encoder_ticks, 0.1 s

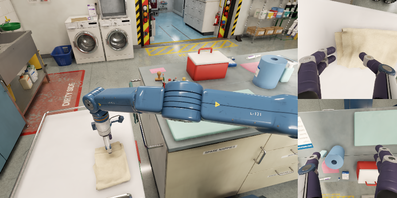R joints 162 0 76 0 -85 -90, 546 -225 422, 0 0 -100, 0 100 0, 126, tips 0 -75 146, 12 74 147, -12 74 147. L joints 137 73 45 -47 -71 -40, 374 765 87, -2 -1 -100, -99 -10 2, 56, tips 0 37 146, 12 -36 147, -12 -36 146. Torso joints 783. Camera -136 678 676, 79 -15 -59, -21 -98 -3
3890,2048,2917,2048,1086,1024,126,0,-75,146,12,74,147,-12,74,147,3608,2877,2562,1508,1241,1595,56,0,37,146,12,-36,147,-12,-36,146,783

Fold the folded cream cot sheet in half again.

3890,2048,2917,2048,1086,1024,126,0,-75,146,12,74,147,-12,74,147,3581,2874,2559,1532,1254,1586,56,0,37,146,12,-36,146,-12,-36,146,783
